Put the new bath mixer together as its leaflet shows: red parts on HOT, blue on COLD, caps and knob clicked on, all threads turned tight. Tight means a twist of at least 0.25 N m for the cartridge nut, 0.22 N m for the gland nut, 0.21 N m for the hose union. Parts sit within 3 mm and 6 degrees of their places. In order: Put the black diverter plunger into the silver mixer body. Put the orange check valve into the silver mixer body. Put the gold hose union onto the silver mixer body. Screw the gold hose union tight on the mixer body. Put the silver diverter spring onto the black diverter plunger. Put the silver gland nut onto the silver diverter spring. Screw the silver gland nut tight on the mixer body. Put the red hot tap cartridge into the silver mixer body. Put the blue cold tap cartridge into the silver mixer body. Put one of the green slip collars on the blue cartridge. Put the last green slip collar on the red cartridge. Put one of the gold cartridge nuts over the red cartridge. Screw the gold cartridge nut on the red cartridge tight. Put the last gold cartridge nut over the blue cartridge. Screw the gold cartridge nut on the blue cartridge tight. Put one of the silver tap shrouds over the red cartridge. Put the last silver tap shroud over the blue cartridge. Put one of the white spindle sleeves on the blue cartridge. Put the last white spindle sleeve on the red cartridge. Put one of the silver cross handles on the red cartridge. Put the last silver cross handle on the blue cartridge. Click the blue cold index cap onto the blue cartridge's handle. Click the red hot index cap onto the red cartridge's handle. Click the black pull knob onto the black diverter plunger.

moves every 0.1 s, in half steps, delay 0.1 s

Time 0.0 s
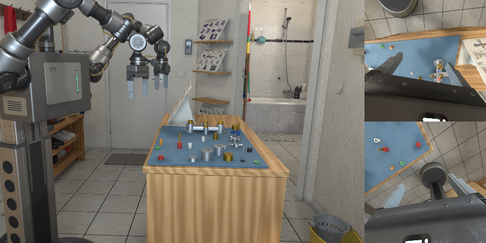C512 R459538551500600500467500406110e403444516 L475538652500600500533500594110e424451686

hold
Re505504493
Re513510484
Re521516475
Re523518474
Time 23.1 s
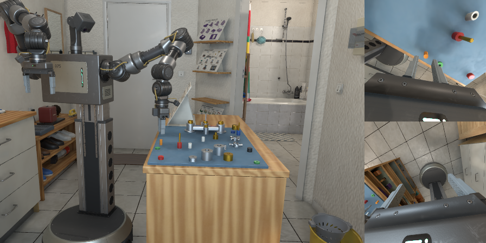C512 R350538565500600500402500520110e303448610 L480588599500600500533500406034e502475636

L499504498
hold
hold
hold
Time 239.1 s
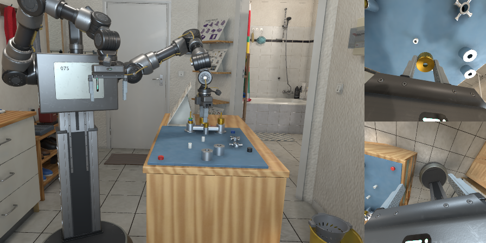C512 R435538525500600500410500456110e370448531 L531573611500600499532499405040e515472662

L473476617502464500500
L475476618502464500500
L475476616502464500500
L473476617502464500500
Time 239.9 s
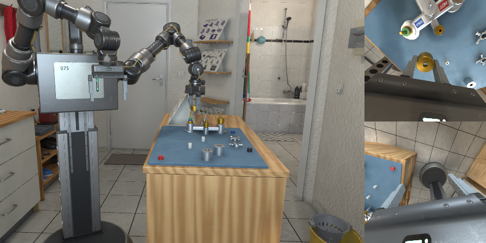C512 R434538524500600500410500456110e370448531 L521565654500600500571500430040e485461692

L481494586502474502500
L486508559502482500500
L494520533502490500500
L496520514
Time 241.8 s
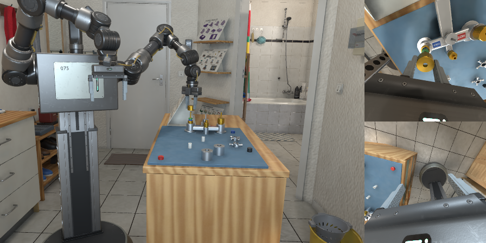C512 R435538524500600500410500456110e370448531 L518569672499600500584500446040e475463701

L498512500
L500512500
L500512500
L500512500
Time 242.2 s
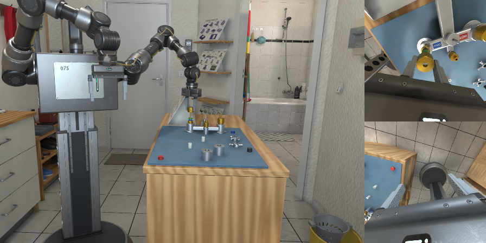C512 R435538524500600500410500456110e370448531 L518572672499600500584500446040e477465701

L498510500
L498510500
L498512500
L500512500
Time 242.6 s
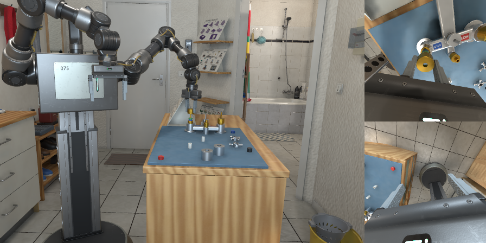C512 R435538524500600500410500456110e370448531 L518574672499600500584500446040e478466702

L500512500
L500512500
L498512500
L498512500
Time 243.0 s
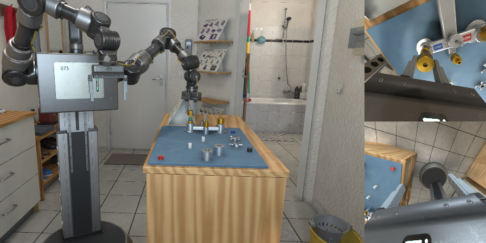C512 R435538524500600500410500456110e370448531 L518577672499600500584500446040e479468702

L498512500
L500512500
L500512498
L500510500
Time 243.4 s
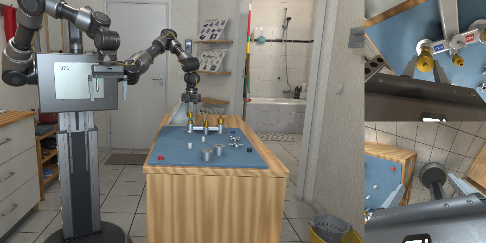C512 R434538524500600500410500456110e370448531 L517579672499600500584500446040e481470702

L498512500
L498512500
L498512500
L500510500
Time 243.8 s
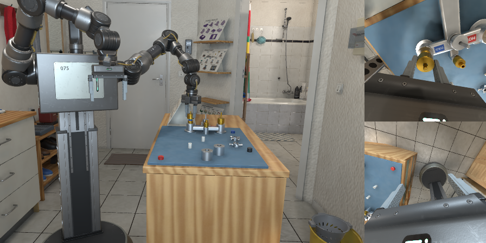C512 R435538524500600500410500456110e370448531 L517582672499600500584500446040e482471703

L500512500
L500512500
L500512500
hold
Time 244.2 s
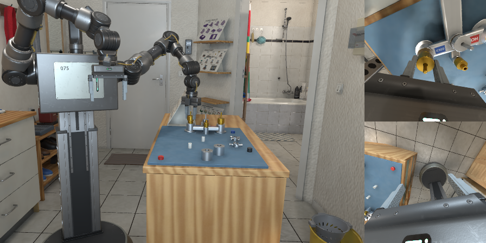C512 R435538524500600500410500456110e370448531 L517584672499600500584500446040e483473703

L498498500
hold
hold
hold
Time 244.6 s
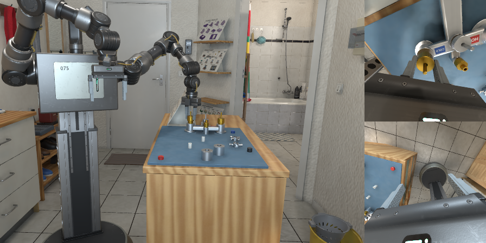C512 R435538524500600500410500456110e370448531 L518585672500600500584500446039e483473703

hold
hold
L498498500500502500500
L498498500500512500500
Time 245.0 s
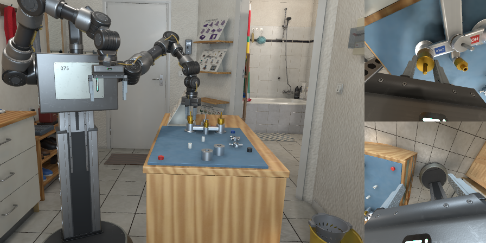C512 R435538524500600500410500456110e370448531 L518585672500600500584500446039e483473703

L498498500500550500500
L498498500500592500500
L498498500500620500500
L500498498500626500500
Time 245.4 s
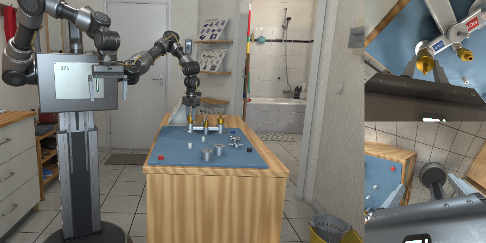C512 R435538525500600500410500456110e370448531 L517585673500600500557500418039e483472702

L500498498500628500500
L500498498500628500500e502498498
L500498498498628500500
L500498498498626500500
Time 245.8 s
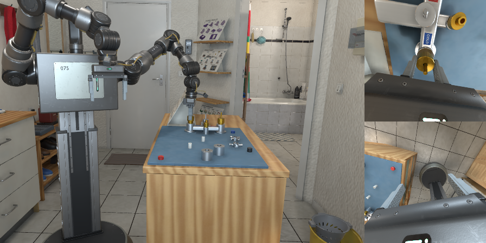C512 R435538525500600500410500456110e370448531 L517585673500600500478500402039e484471701

L498498498498626500500
L498498498498628500500
L499498496498628502500
L499498496500628502500
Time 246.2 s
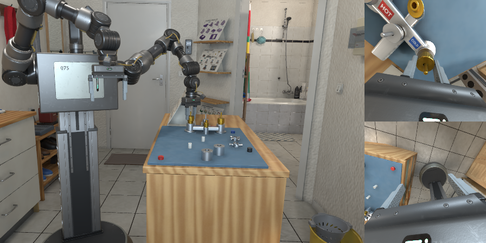C512 R435538525500600500410500456110e370448531 L518585673500600500419500441039e484470700

L499498496500626502500e503498496
L499498496498626502500
L497498496498628502500
L497500496498620502500
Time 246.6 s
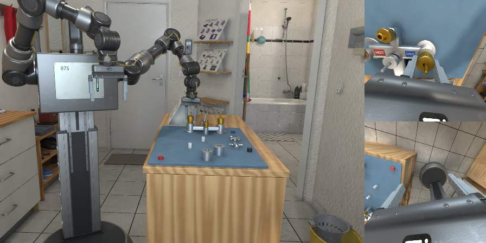C512 R435538525500600500410500456110e370448531 L518585673500600500404500530039e485469699

L497498496500582500500
L497498496500538500500
hold
hold
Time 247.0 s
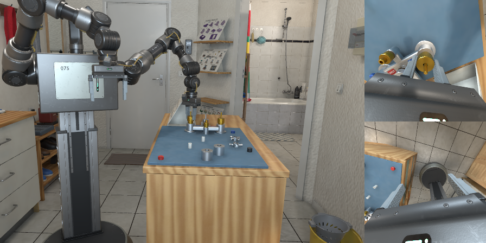C512 R435538525500600500410500456110e370448531 L518585673500600500428500570039e485468698

hold
L498498498500500500500
hold
hold
hold
L498498500500500500500
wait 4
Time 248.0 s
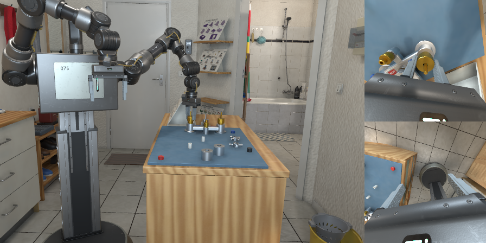C512 R435538524500600500410500456110e370448531 L518585673500600500429500571039e485468698

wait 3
L496498497500496500511
L495500495500486502500
L495500495500448502500
L496500497500408500500
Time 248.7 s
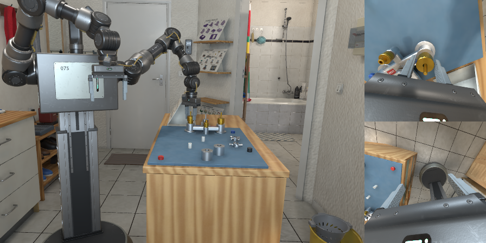C512 R435538525500600500410500456110e370448531 L517585672499600500425499566050e485468698

L500498500500384500500
L500500500500376500500
L500500500500376500500
L500500500502374500500e497510510
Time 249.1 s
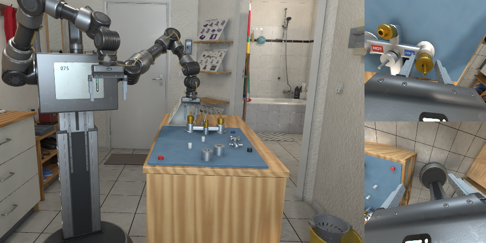C512 R434538524500600500410500456110e370448531 L517585672499600500400499498050e485469699

L500498500502374500500
L500498500502376498500
L500500500500376498500
L500500500500376498500
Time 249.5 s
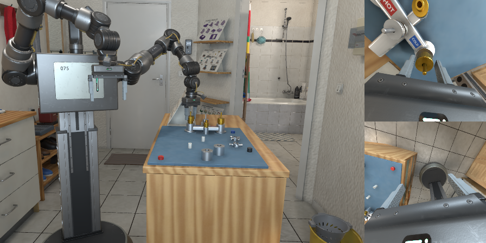C512 R434538524500600500410500456110e370448531 L517585672499600500433500426050e485470700

L500500500500376500500
L498498500500376500500
L498500500500376500500e497508508
L498500500502376500500
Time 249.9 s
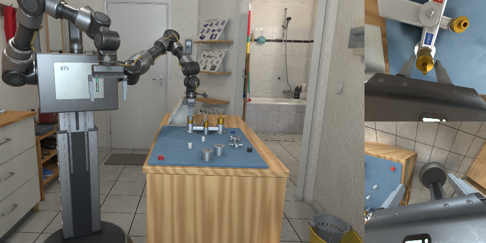C512 R434538524500600500410500456110e370448531 L517585672500600500498500400050e484471701

L500500500502374500500
L500500500500376500500
L500500500500376500500e495510509
L500498500500374500500
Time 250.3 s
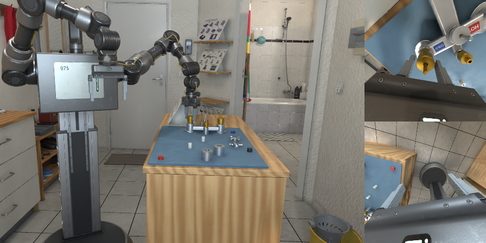C512 R435538524500600500410500456110e370448531 L517585672500600500577500437050e484472702

L500498500500374500500
L500498500500374500500
L498500500502374500500
L500500500502374500500
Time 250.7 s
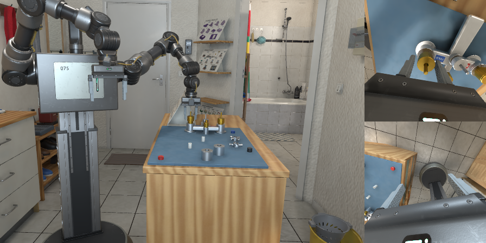C512 R434538524500600500410500456110e370448531 L517585672500600500599500513050e483473703

L500500498500376500500
L500500500500376500500e497510508
L498500500500376500500
L498500500500374500500
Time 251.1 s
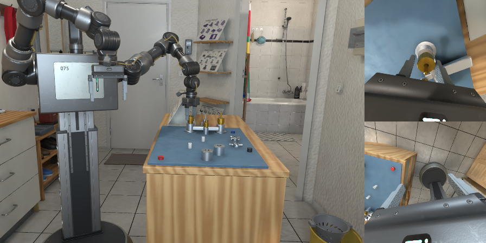C512 R434538524500600500410500456110e370448531 L517585672500600500558500581050e483474704

L500500500500376500500
L500498500500384500500
L500498500500420500500
L500500500500462500500
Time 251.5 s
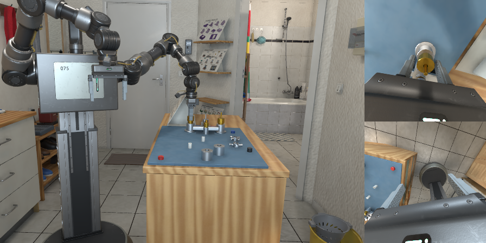C512 R435538524500600500410500456110e370448531 L517585672500600500484500599050e483475704

L500500500
hold
L498500500500500500500
L498500500
hold
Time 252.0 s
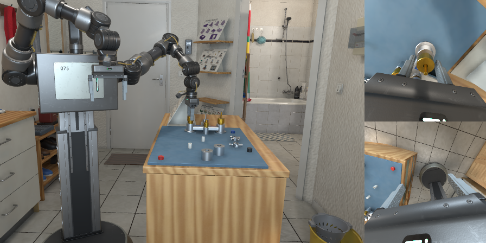C512 R434538524500600500410500456110e370448531 L517585672500600500476500597050e483476705

L500498500500502500460
L500498500500504500460
L500500500500528500460e500504502
L500500500500570500460
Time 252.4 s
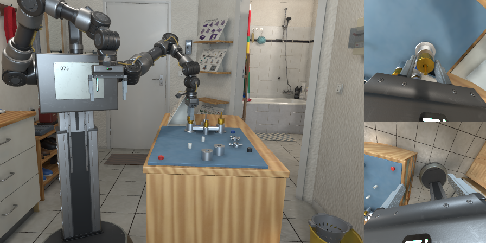C512 R434538524500600500410500456110e370448531 L517585673500600500477500597041e483475705

L500500498500608500490
L500500498500622500490
L501500496498624500490
L501500496498624500500e503498496
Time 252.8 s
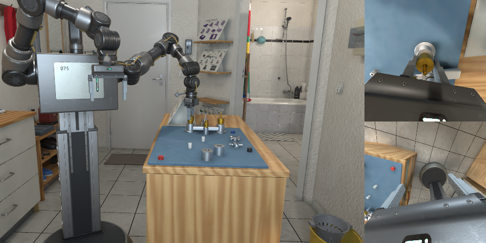C512 R434538525500600500410500456110e370448531 L517585673500600500542500591040e483475704

L499500496498626500500
L499500494498628502500
L499500494498628502500
L497500494500626502500e504498497
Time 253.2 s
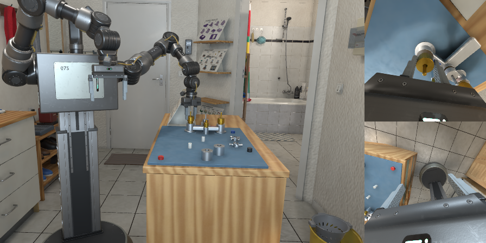C512 R435538525500600500410500456110e370448531 L518585673500600500595500531040e483474703

L497500494498626502500
L495500493498626502500
L495500493498624502500
L495500493500626502500
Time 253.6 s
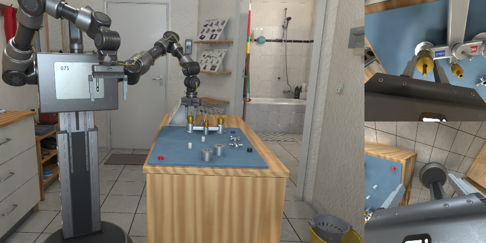C512 R435538525500600500410500456110e370448531 L518585673500600500588500452040e483473703

L495500493500626502500
L493500495500628502500e503498496
L493500495500626502500
L493500495500626502500
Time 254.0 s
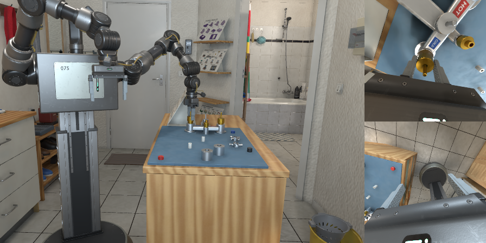C512 R435538525500600500410500456110e370448531 L518585673500600500525500403040e484472701

L492500497500624502500
L492500497500626502500
L492500497500626502500
L492500499500626502500e500498500
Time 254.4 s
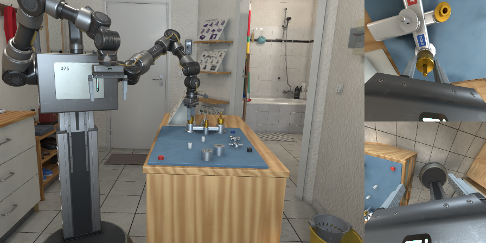C512 R435538524500600500410500456110e370448531 L518585672500600500447500416040e485471700

L494500499500624502500e500498500
L494500499500626502500
L494500501500626502500
L496500501500624502500
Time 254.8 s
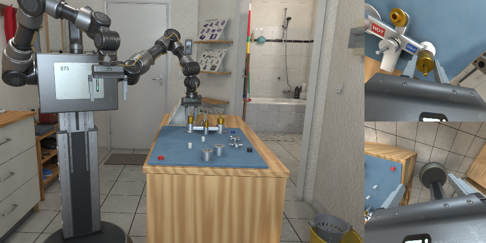C512 R435538524500600500410500456110e370448531 L518585672500600500404500471040e485470699

L496500501500624502500
L496500501500626502500
L498500502500602502500
L498500502500558502500
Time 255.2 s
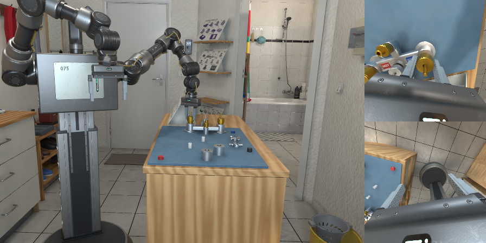C512 R434538524500600500410500456110e370448531 L517585672500600500418500558040e485469698

hold
hold
hold
L498500500500498502510
L498500500500488502500
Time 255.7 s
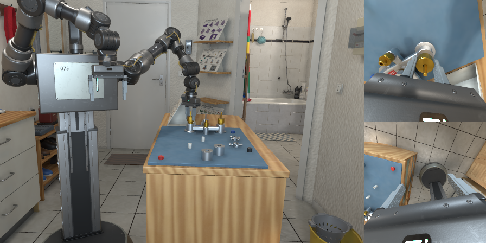C512 R434538524500600500410500456110e370448531 L517585672500600500429500570040e485468698

L500500500500450500500
L500500500502410500500e499508508
L500500500502384500500
L500500500500376500500
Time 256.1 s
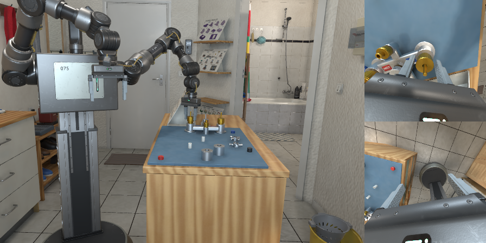C512 R435538524500600500410500456110e370448531 L517585672500600500412500547050e485469698

L500500500500374500500
L500498500500374500500
L498498500502376500500
L498498500502374500500e497508508
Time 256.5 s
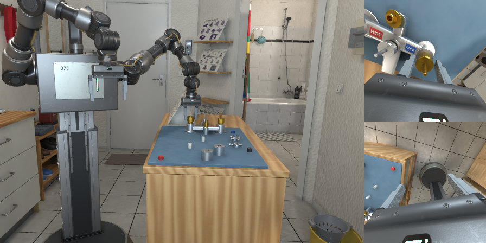C512 R434538524500600500410500456110e370448531 L517585672499600500405499469050e485470699

L498500500502376500500
L500500500500374500500
L500500500500374498500
L500500500500374500500
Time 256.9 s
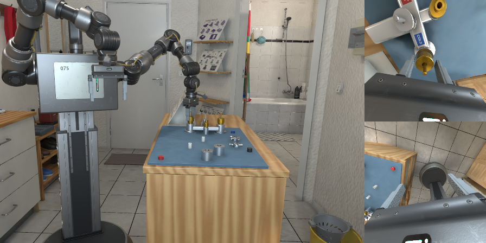C512 R434538524500600500410500456110e370448531 L517585672499600500457500410050e485471701

L500500500502376500500
L500500500502376500500
L500500498502374500500e499510508
L498500498500374500500
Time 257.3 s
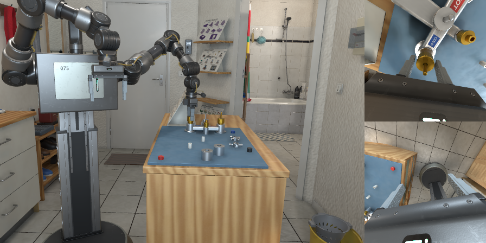C512 R434538524500600500410500456110e370448531 L517585672499600500537500407050e484472701

L500498500500374500500
L498498502500376500500
L500500500502376500500
L500500498502376500500
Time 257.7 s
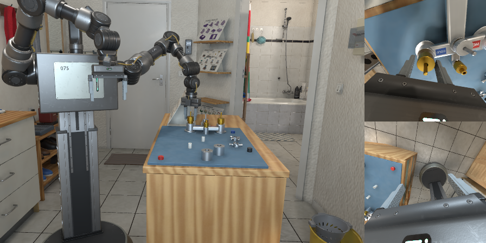C512 R434538525500600500410500456110e370448531 L517585672499600500593500464050e484473703

L500500500502376500500
L500500500500374500500e495510509
L498500500500376500500
L500500500500376500500
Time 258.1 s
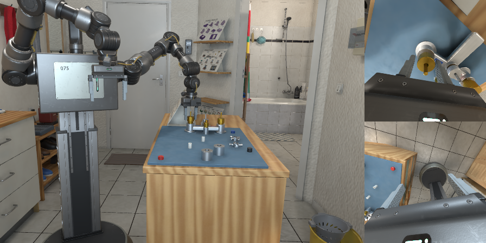C512 R435538524500600500410500456110e370448531 L517585672499600500590501543050e484474703

L500498500502376500500
L500500500502374500500
L498500500500374500500
L498500500500382500500e495510509
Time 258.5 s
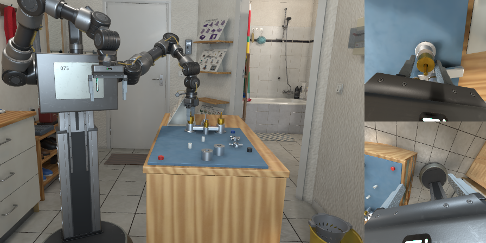C512 R434538524500600500410500456110e370448531 L517585672499600500532500595050e483475704

L500498500500420500500
hold
hold
hold
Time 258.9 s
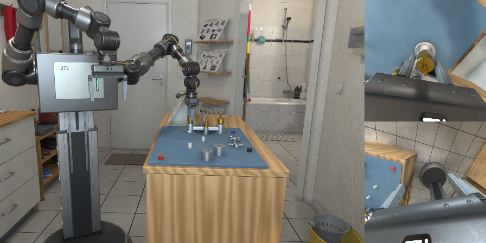C512 R434538525500600500410500456110e370448531 L517585672499600500476500597050e483476705

hold
hold
L498500500500502500460
L498500500500510500460
L500500500500548500460
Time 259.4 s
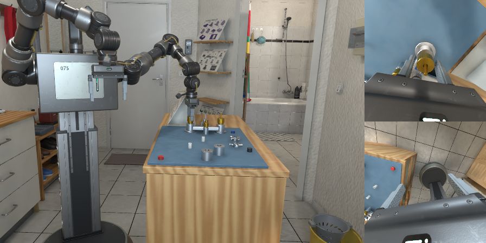C512 R434538524500600500410500456110e370448531 L517585672499600500477500597050e483476705

L500500498500590500490
L500500498498618500490
L500500498498624500490
L500500498498626500500e500498498
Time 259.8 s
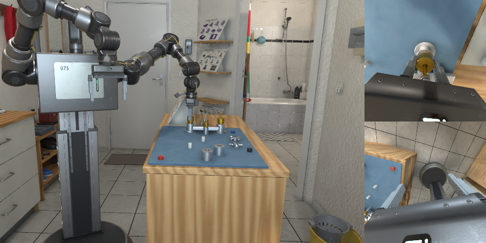C512 R434538525500600500410500456110e370448531 L517585673499600500523500597040e483475704

L501500496498626500500
L499500496498628500500
L499500496498626500500
L499500494498626502500
